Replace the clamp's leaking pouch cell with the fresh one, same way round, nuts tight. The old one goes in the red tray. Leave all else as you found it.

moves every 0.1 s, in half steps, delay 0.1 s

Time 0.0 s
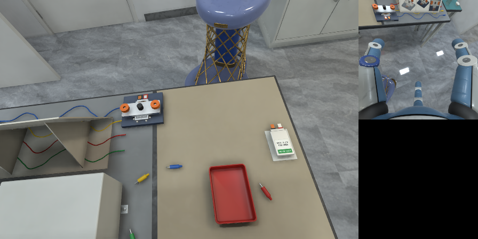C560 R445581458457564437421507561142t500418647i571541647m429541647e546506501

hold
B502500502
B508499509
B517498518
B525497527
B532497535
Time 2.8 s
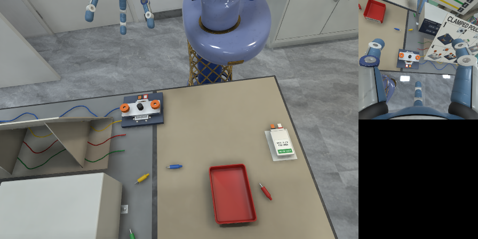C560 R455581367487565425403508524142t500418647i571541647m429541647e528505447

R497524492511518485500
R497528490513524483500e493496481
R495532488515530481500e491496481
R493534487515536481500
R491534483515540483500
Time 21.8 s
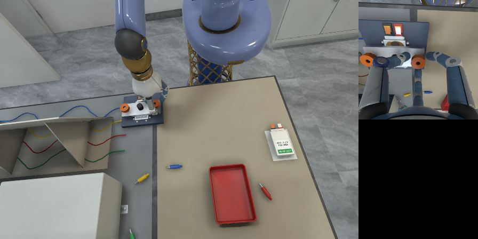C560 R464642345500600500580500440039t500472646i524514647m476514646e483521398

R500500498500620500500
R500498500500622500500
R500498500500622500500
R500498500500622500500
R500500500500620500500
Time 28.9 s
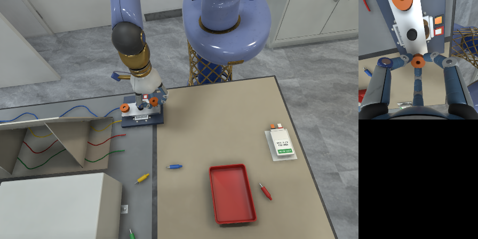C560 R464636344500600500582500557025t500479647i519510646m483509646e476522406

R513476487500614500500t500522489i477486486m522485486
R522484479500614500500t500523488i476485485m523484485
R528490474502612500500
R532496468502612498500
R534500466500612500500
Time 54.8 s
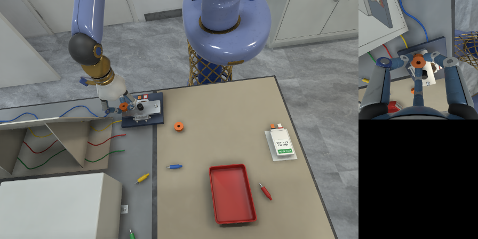C560 R437641343500600500557500582025t500479645i519510645m484510645e461537408

hold
hold
R500474498500530500500
R507452490500560500500
R533454464500588500500i475487485m523490487
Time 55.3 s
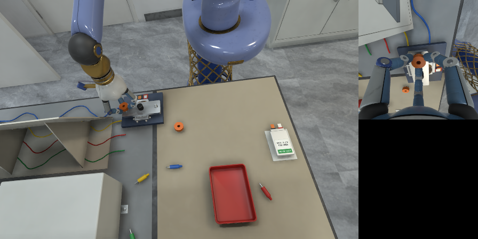C560 R437636342500600500569500572025t500480645i520510645m484511645e464533408

R561474432500604500500
R581488408500614500500
R585500402500616500500
R574530415500606500500
R557562436500592500500
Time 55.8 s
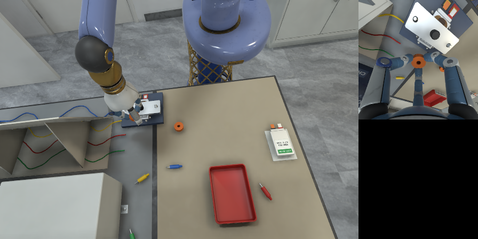C560 R456635321500600500599500484025t500480645i519510645m484510645e476532388

R533578464500564500500
R513578487500538500500
R500558500498518500500
R498534502498508502500
R500514502
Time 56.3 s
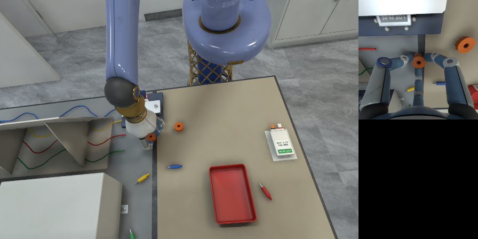C560 R460651317501600500588500452025t500480645i519510645m484510645e477539379

hold
Ri474488485m523489487
hold
Rt500513494i480491490m517492491
Rt500504498i493496497m507497497
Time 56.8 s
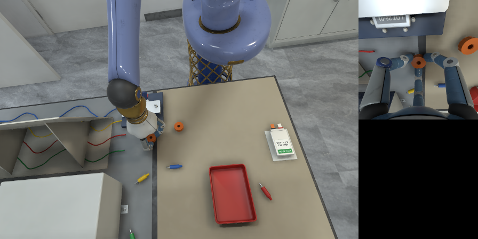C560 R460651317500600500587500451025t500480645i519511645m483510645e477539379

R500504500500502498500t500499500i501500500m500501500
Rt500499500i501500500m500501500
Rt500498500i501500500m499501500
R502502500500502500500t500498500i501501500m499501500
R502494500500506500500t500494500i505503500m494504500
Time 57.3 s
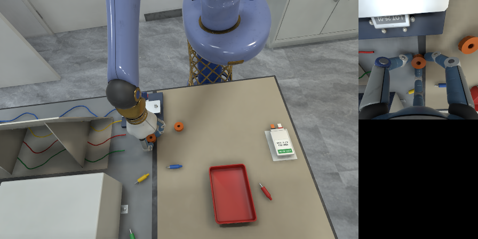C560 R460652316500600500587499450030t500476645i521511646m481511645e477539379

R500474500500524500500t500492501i506504501m492504501
R500452502500546500500e517474511
R498430506502574500500m495502501e527460518
R495422516502594500500
R485436541500604500500i501501500
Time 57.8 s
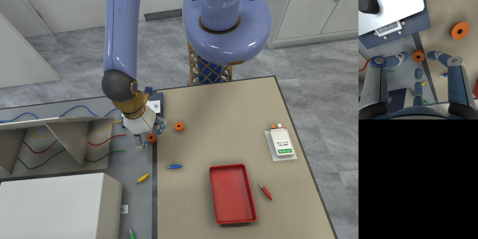C560 R459639318500600500552500414046t500469646i527515646m473516646e482531382

R475460570500606500500
R467484596500604500500
R464500604502598500500
R470506586502578498500
R480504559500554498500
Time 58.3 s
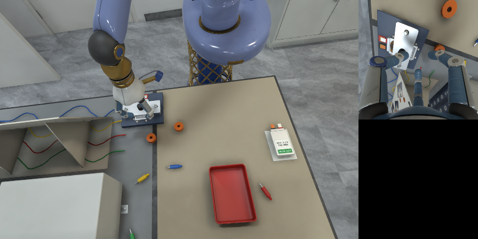C560 R452634340500600499467499406047t500469646i528516646m473516646e488521392

R490502529500528500500
hold
R500500502502500500500
hold
R500502500t500501500i498499500m502499500
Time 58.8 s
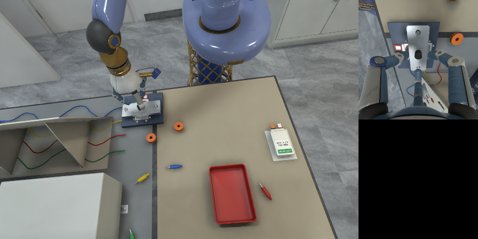C560 R451635344500600500456500410047t500469646i528516646m473516646e489520393

R500514498t500504500i496498500m504498500
R498528498i496498500
R498536500t500499501i499500500m501500500
R498532500t500505499i492496498m507496498
R500520500t500501500i499499500m501499500
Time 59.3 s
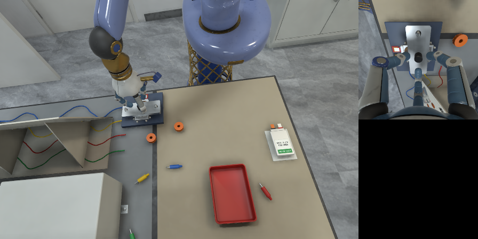C560 R450641344500600500456500410039t500472646i524514646m477514646e486523390

Rt500507498i492495497m508495497
Rt500499501i502501501m498501501
hold
Rt500500501i501501502m499501502
Rt500507501i494497501m506497501
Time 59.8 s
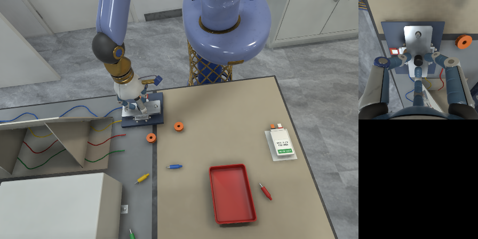C560 R450642343500600500456500410035t500474647i522513646m478513646e486523390

Rt500512500i490494500m510494500
Rt500508497i490494495m510494495
Rt500502500i498499500m502499500
Rt500504499i496498499m504498499
Rt500516494i482490491m517490491
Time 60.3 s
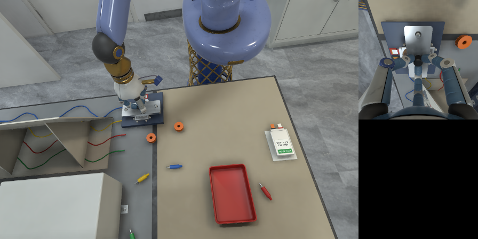C560 R450642343500600500456500410018t500483647i515508646m486508646e486523390

Rt500526485i470482477m530483477
R500496500t500528481i466480471m533480471
R500484500t500525484i470482476m530482476
R500470500t500523486i472483478m528483478
R500460500m527483479
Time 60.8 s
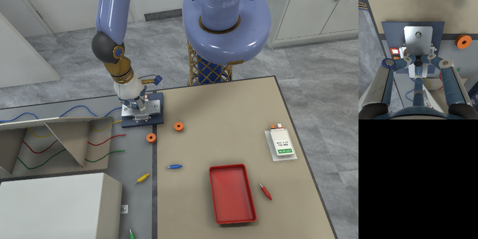C560 R450640344500600500456500410013t500486646i513507646m488508645e487522391

R508458501t500522487i473484479
R540464505m526483480
R578474510
R603486513t500521487i473484480
R615496516
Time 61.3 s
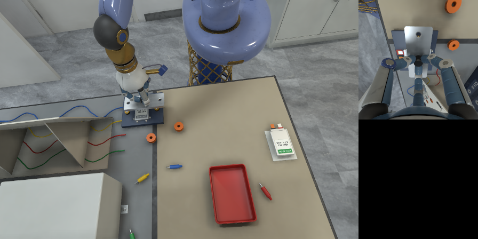C560 R461632345500600499456499410013t500486646i512508646m488508645e497515396

R621502517
R617508516
R593532515
R561558510
R530568504e479524458
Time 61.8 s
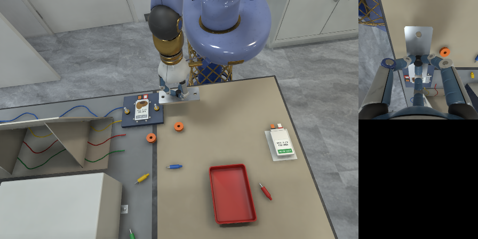C560 R488637349499600500456499410013t500485646i512507646m488508645e507512396

R512564501t500522486i473484479m527483479
R502546500
R500526500
R500510500t500523486i472483478m528482478
Rt500525485i471483476m529482476
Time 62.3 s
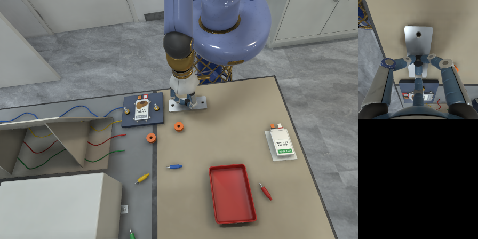C560 R491649349500600500456500410013t500485645i512507645m488508645e503516389

Rt500526484i469481474m531481474
Rm531480474
R500504502t500520488i475485482m525484482
Rt500507497i491495495m509494495
Rt500499500i500501500m499500500
R500504502500498500500t500499500i501500500m499501500
R500502500t500498500i501500500m499501500
R500486500t500498500i501500500m499501500
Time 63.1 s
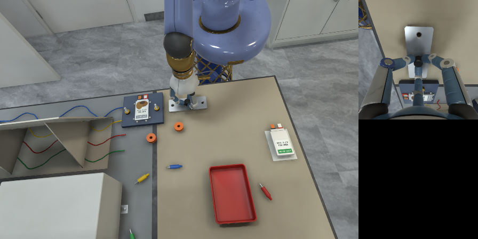C560 R491649349500600500457500410018t500483646i515509646m485509646e503516389

R500470500t500494500i505503500m495502500
R500464502t500490500i510505500m491505500
R500468500t500492501i508505501
R500480500t500495501
Rm498501501
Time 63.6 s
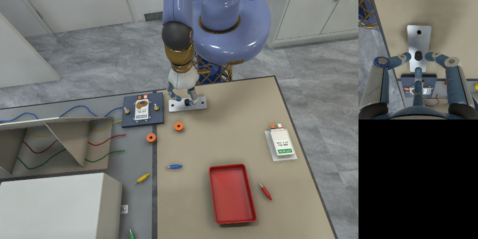C560 R491642349500600499457499410038t500473647i523514647m477514646e505513394

Rt500499500i501500500m499500501
Ri501500500
Rt500499500
Rt500492502i507504502m493504502
Rt500475505i522513504m478513504
Rt500458503i537521502m463521502
Rt500459499i539523498m461522498
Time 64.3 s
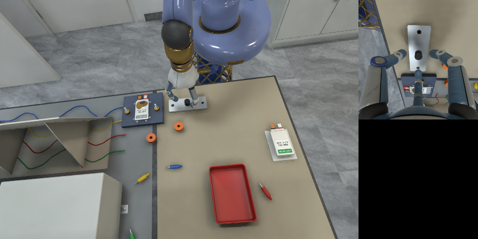C560 R491642349500600500457500410102t500440652i550529651m449529651e505513394

Rt500470495i528516495m473516495
Ri514508496m486508496
hold
hold
hold
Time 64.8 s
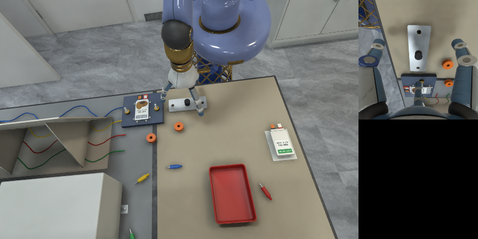C560 R491642349500600500457500410142t500418647i571541647m429541647e505513394

R498474498500474500500t500510500i496498500m504498500
R490452497500446500500t500513500i491495500m509495500
R457452491500420500500t500511500i490494500m510494500
R417466484502402500500t500507499i491495499m509495499
R387484478502394498500t500506500i491495500m509495500
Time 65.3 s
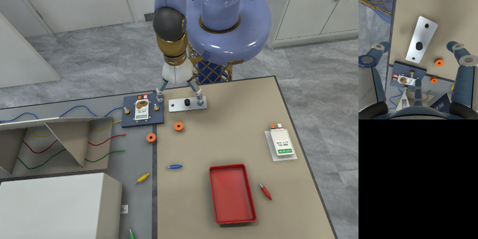C560 R479633347500600500518500402119t500433647i558534647m441534647e502512400

R373494475500394500500t500505500i490494500m510494500
R369502475498396500500t500505500i490494500m510494500
R377506475500402502500t500506500i490494500m510494500
R415522484500418502500t500507500i490494500m510494500
R459538491498440502500t500508500i490494500m510494500
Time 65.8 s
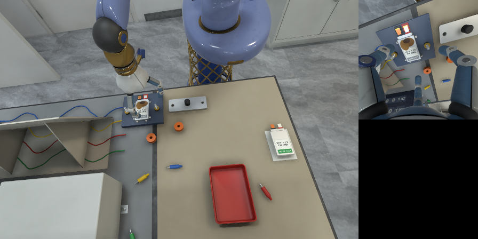C560 R452634342501600501582500443093t500441647i545526647m454526647e481522399

R488530497498468502500t500508500i491495497m510495497
Rt500508500i496498500m504498500
R502500500500498502500t500508500i497498498m503498498
Rt500510497
Rt500507499i489493496m511493496
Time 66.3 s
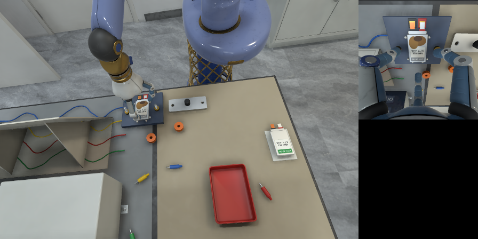C560 R451638341500600500590500456071t500454646i536521645m463521645e478524398

Rt500501501i500500499m501500499
R500502500t500501499
R500514498
R500530498
R500542498
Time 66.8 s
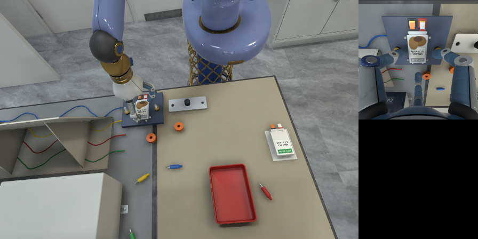C560 R451642341500600500590500456067t500458644i536521644m465521644e477525397

R500546500m499500500
R498538500
R500526500
R500512500
hold
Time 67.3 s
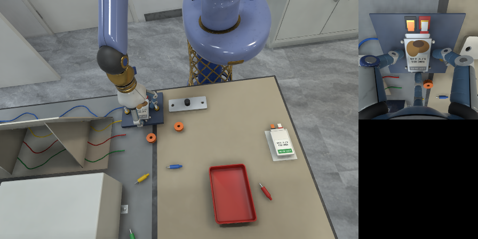C560 R451649341500600500590500456067t500458644i536521643m464520643e475529394

hold
R500508500t500504496i496498495m504498495
R500510500t500505494i495498494m504498494
R500510500t500506494i495498494m504498494
R502508500t500505497i499499500m501500500
R500508498t500504501i496497500m504498500
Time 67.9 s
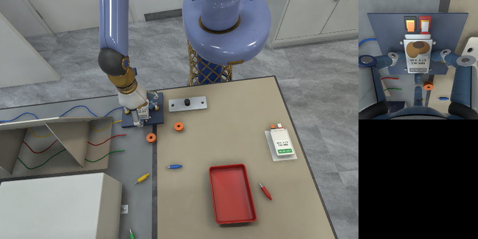C560 R450650341500600500590500456057t500463638i532519638m469518638e474530393

R500508498t500506501i492495499m508495499
R500510498t500506500i491495498m509495498
Rt500507499i491495497m508495497
Rt500507498m507496497
R502506498i492495497
R502500498
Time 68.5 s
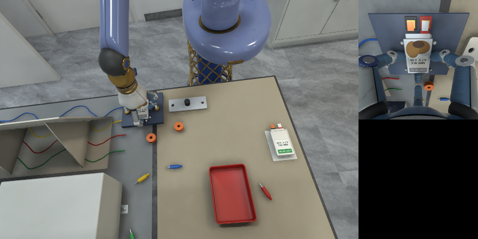C560 R450650341499600500590501456053t500464638i530518638m471517638e475530392

R502492498
R502484498
R500476500
R500470500i493494497
R500466500
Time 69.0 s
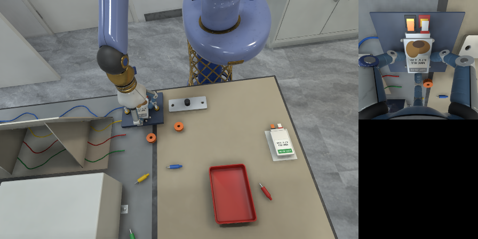C560 R451646340500600500590500456053t500464639i530518638m471516638e476528394

R500476500
R500490500
hold
hold
R500476500e501494512
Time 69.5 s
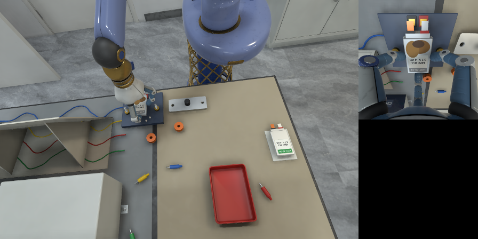C560 R451643340500600500590500456053t500464639i530517638m471516638e477526396

R506456494
R528448474500494500500
R556458446500488500500
R576474423500484500500
R588490416500484498500
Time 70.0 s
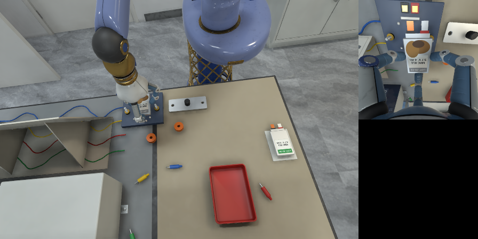C560 R463632328500600500593500464053t500464639i530517638m471516638e482523394

R592498412500482498500
R593500410500482500500
R593502410500482500500
R592500412500482500500
R592500412498482500500
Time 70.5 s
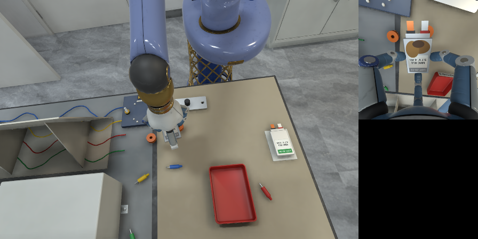C560 R487632305500600501598500479053t500464639i530517638m471516638e489530378

R593500410498482500500
R593500410498482500500
R593500410498482500500
R592500412498482500500
R590502414498482500500
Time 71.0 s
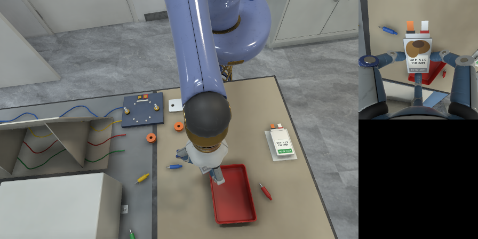C560 R512633282500600501600500495053t500464639i530517638m471516638e501543361

R582518420498482500500
R569534433498482500500
R541546459498488500500
R515546485498494500500i494493498
R498530498
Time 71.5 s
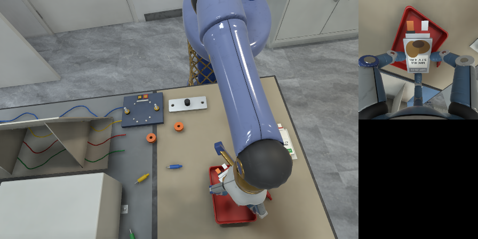C560 R524641271500600501600500506053t500464639i530517638m471516638e512561349

R498510500498498500500
hold
Ri492494497
hold
hold
R496516500499500510500
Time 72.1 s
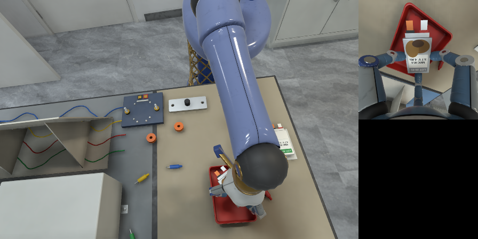C560 R523642271500600500600500507053t500464639i531517638m472517637e512561349

R494532498499500516500
R498542498499500514500
R498540500
R500534502
R500522500m505496498
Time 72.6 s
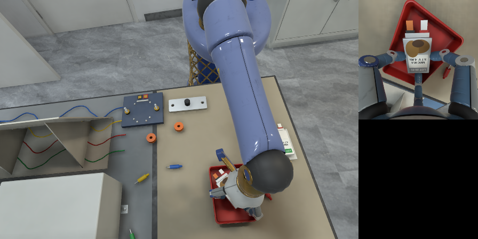C560 R522651271492600500599508507053t500464639i531517638m472517637e515565347

hold
hold
Rt500506498i494496498m503497499
Rt500502500i498499500m501499500
R498498500t500500501i500500501m500500501
R500494500t500500501i501501502m499501502
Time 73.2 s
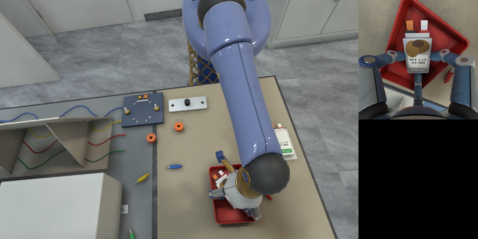C560 R522653271492600500599508507055t500463640i531517638m471516638e515566347

R500492500t500499502i502501503m499501503
R500488500t500497503i502501504m498501504
R500474500500502498500t500496504i503501504m498502504
R500458502m497502503
R504432504501502492500t500499501i501501501m497502502
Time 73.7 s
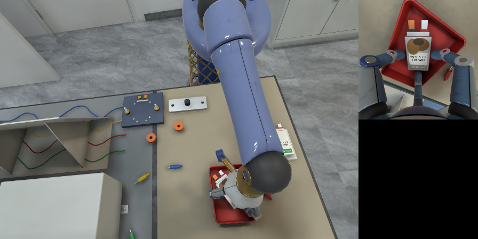C560 R522649271493600500600507506062t500459644i535519643m468519643e514563348

R513418511501504488500i501501500m497501501
R540428535501514490500e486434529
R568454561500522494500i501501500m498501500
R589476579500528496500
R596492585500532498500
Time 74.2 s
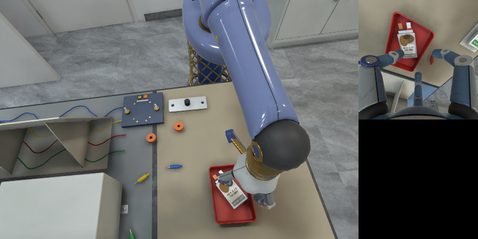C560 R533633279499600499600501495066t500459644i536520644m465520644e513545356

R600498587502534498500
R600502585502534498500
R596512581502534498500
R585524572502532500500
R553538546502524500500
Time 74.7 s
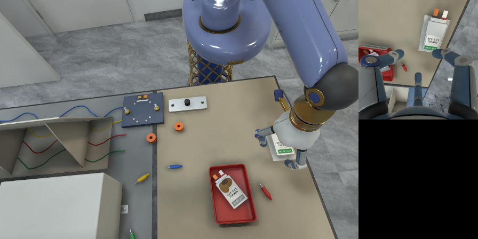C560 R558634301500600499594500465067t500459644i536520644m464521644e525532365

R521544520502514500500
R502532504
R500512500500502498500
hold
hold
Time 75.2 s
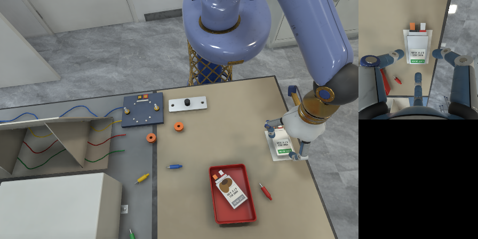C560 R562641305500600500590500456067t500459644i536520644m464521644e527534363

R500500500
hold
R498510500
R498526496
R498540496
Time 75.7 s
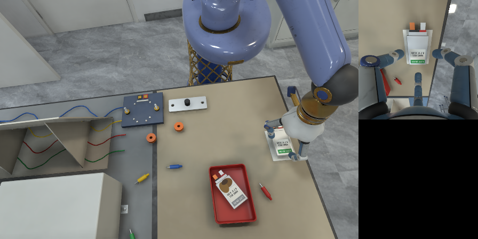C560 R562644305500600500590500456067t500459644i536520644m464521644e527535362

R500542498
R500532500
hold
hold
hold
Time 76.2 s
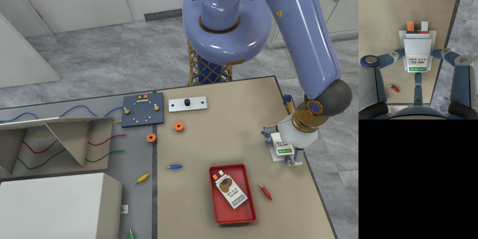C560 R562650305500600500590500456067t500459644i536520644m464521644e528538360

hold
R500502500t500504495i496498494m504498494
hold
R500504500t500504494i496498494m504498494
R500504500t500504497i499500500m501499500
R500504500t500503501i496498501m504498501
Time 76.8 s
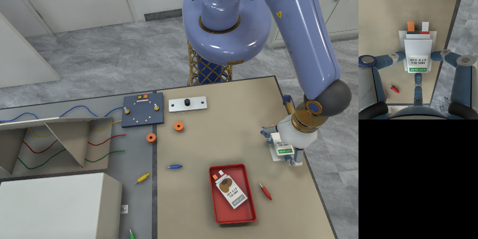C560 R562651305500600500590500456057t500463638i532519638m469518638e528539359

Rt500505501i492495500m507496500
Rt500506500i491494498m508495498
Rt500506498i491494496m508496497
R498498500t500506497
R498496500
R500492500
